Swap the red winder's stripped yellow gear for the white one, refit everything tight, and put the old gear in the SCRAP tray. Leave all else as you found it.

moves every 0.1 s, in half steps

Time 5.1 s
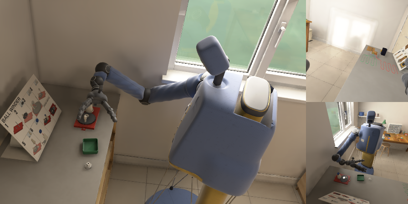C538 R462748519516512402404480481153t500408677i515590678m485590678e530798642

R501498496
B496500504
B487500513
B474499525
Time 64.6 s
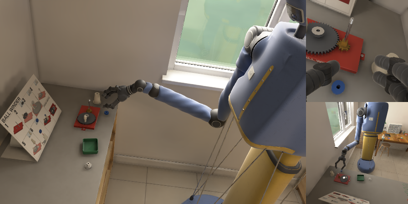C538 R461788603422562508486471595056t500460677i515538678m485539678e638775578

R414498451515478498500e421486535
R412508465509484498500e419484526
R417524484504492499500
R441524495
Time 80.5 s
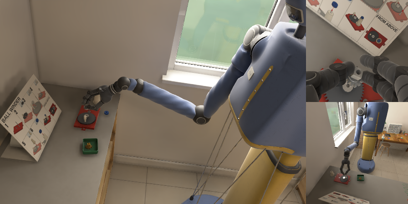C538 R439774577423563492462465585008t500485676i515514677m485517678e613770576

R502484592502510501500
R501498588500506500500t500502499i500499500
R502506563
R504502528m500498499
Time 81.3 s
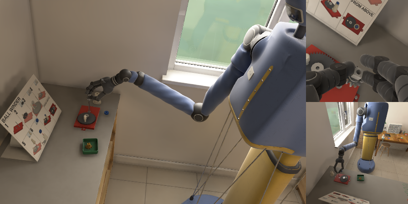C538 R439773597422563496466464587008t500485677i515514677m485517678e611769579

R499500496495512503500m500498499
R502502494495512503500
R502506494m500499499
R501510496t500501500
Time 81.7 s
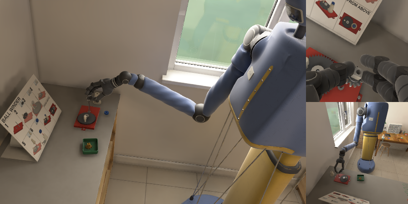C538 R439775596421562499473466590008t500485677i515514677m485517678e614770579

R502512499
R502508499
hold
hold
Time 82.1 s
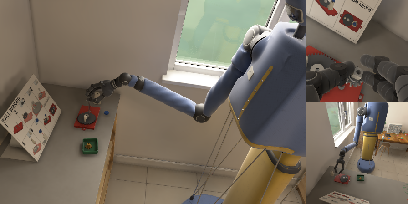C538 R438777596421562500473466590008t500485677i515514677m485517678e614770579

Rm500499500
hold
hold
R501496498
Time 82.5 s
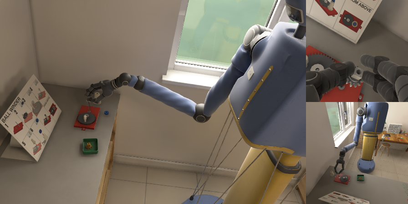C538 R438777596421562500473466590008t500485677i515514677m485518678e614770579

hold
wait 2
R502502499
R502506499e500498506
R503508497e502500507
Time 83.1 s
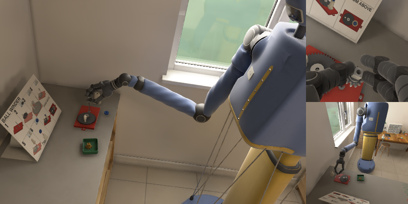C538 R438778596421562500473466590008t500485677i515514677m485518678e615770580

R503508497e501500504
R502506499e499500502
Re498498501
hold
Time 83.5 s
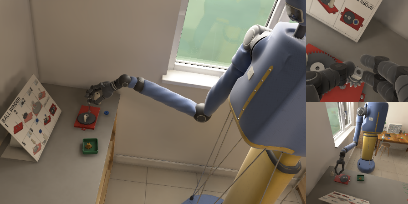C538 R438780596421562500473466590008t500485677i515514677m485518678e615770580

hold
R502530499
R502564499
R502576499
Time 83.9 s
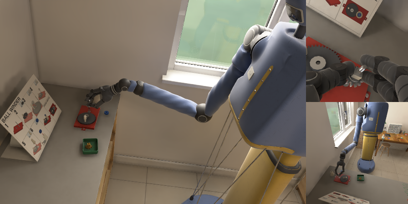C538 R438790596421562499473466590008t500485677i515514677m485518678e617771580

R502566499
R503538497e504500507
R503510497
hold
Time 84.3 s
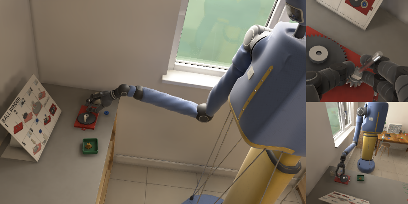C538 R438797596421562500473466590008t500485677i515514677m485517678e619771581

hold
R502502499
R502508499
R502510499
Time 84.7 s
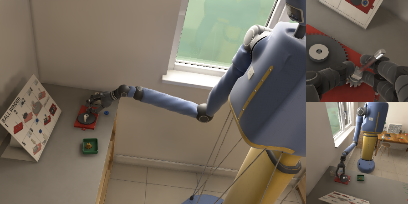C538 R439799596421562500473466590008t500485677i515514677m485518678e619771581

R502508499
hold
hold
hold
Rm500499500
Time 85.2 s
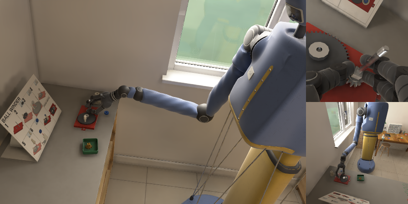C538 R439800596421562500473466590008t500485677i515514677m485518678e620771581

Rt500500499m500499500
R502494499t500498500i500502500m500502500
Rt500497500i500503500m500503500
R502492499t500496500i500505500m500505500
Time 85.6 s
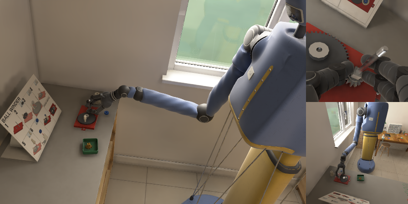C538 R439800596421562500473466590013t500483677i515516677m485520678e620771581

R501488496t500489500i500510500m500509500
R501480496t500482500i500517501m500516500
R504472499t500479500i500520501m500519500
R515462498m500512499
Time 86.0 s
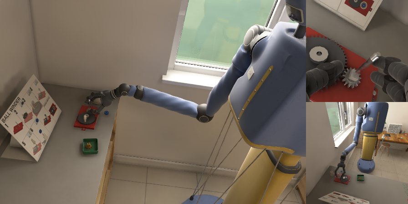C538 R439795596421562500473466590051t500463677i515535678m485537679e619771581

R532452499
R557448504498506499500m500501500
R573448513494512500500e552512486
R558446530489520503500
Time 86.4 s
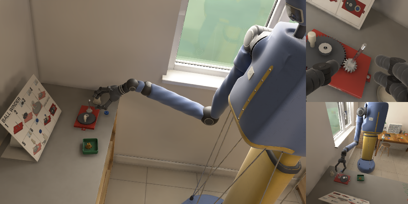C538 R452784599421562503479469593059t500459677i515539678m485540678e628773578

R536446542484526504500
R522460546482528505500
R517476549482530505500
R519492549482532505500
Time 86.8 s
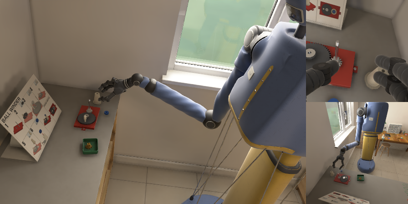C538 R456777610421560511501483599059t500459677i515539678m485540678e630774572

R520506552481532507500
R522530552483530508500e514504481
R517552555485528508500e512504487
R496564549488522507500e494500492
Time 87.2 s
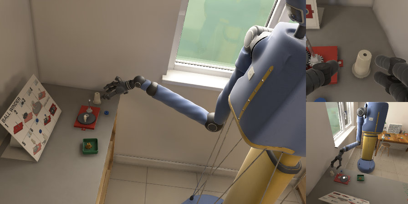C538 R460786622421558520522497597059t500458677i515539678m485540678e633775566

R477562537493514504500e477496501
R478536518498508501500
R493510504
hold
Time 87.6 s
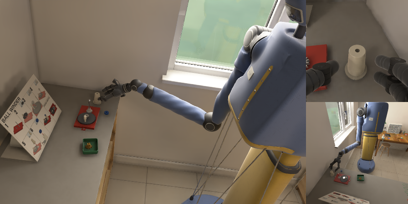C538 R456793626421558522527500596059t500458677i515539678m485540678e630775566

hold
R485510502
R464526508
R457528510
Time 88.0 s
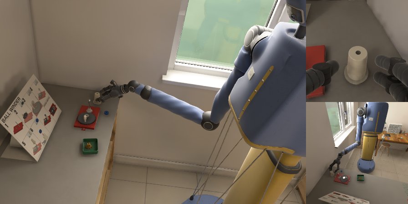C538 R451797627421558522527500596059t500458677i515539678m485540678e626774567

R464522508
R482510505
R498498501
hold
